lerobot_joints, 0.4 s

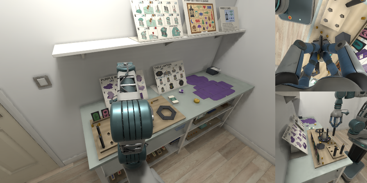R joints 13 19 -23 120 -2 83 4, 408 -151 268, 0 0 -100, 83 -56 0, 14, tips 0 -18 156, 16 0 156, 0 16 157, -17 0 157. Torso joints 583. Base. Camera 7 107 752, 63 -52 -58, -64 -77 0
{"j1.pos": 12.9, "j2.pos": 19.3, "j3.pos": -23.0, "j4.pos": 120.4, "j5.pos": -1.7, "j6.pos": 82.8, "j7.pos": 3.6, "grip.pos": 9, "thumb_x.pos": 0.0, "thumb_y.pos": -17.6, "thumb_z.pos": 156.3, "index_x.pos": 16.4, "index_y.pos": 0.0, "index_z.pos": 156.4, "middle_x.pos": 0.0, "middle_y.pos": 15.7, "middle_z.pos": 157.0, "ring_x.pos": -17.1, "ring_y.pos": 0.0, "ring_z.pos": 156.7, "t1.pos": 583.3, "forward.pos": 0.0, "left.pos": 0.0, "turn_left.pos": 0.0}

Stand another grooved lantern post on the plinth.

{"j1.pos": 16.6, "j2.pos": 30.0, "j3.pos": -15.7, "j4.pos": 119.8, "j5.pos": -0.8, "j6.pos": 76.2, "j7.pos": 27.7, "grip.pos": 0, "thumb_x.pos": 0.0, "thumb_y.pos": -1.8, "thumb_z.pos": 147.4, "index_x.pos": -7.5, "index_y.pos": 0.0, "index_z.pos": 142.4, "middle_x.pos": 0.0, "middle_y.pos": -9.1, "middle_z.pos": 141.0, "ring_x.pos": 7.7, "ring_y.pos": 0.0, "ring_z.pos": 141.5, "t1.pos": 583.2, "forward.pos": 0.1, "left.pos": 0.0, "turn_left.pos": 0.0}
